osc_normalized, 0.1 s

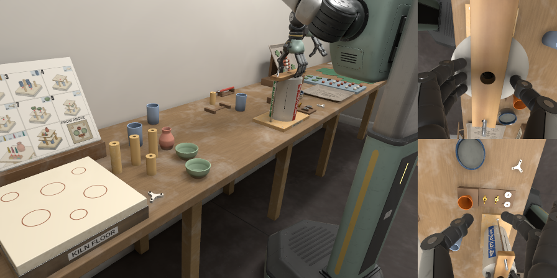R 541 -255 286, 0 0 -100, -92 -40 0, 42, tips 0 -31 145, 23 98 133, 0 29 147, -23 100 132. L 405 -4 238, -2 1 -100, 97 25 -2, 67, tips 0 45 145, 23 -39 147, 0 -40 147, -23 -39 147. Base. Camera -524 1062 536, 74 -51 -44, -54 -84 5

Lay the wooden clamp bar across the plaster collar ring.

[-0.033, 0.003, -0.035, 0.001, 0.001, 0.051, 0.33, 0.000, 0.000, 0.000, 0.000, 0.000, 0.000, 0.000, 0.000, 0.000, 0.000, 0.000, 0.000, 0.001, 0.002, 0.080, 0.000, 0.000, 0.000, -0.03, 0.000, -0.010, -0.003, 0.000, 0.000, 0.000, 0.000, 0.000, 0.000, 0.000, 0.000, 0.000, 0.000, 0.000, 0.000]
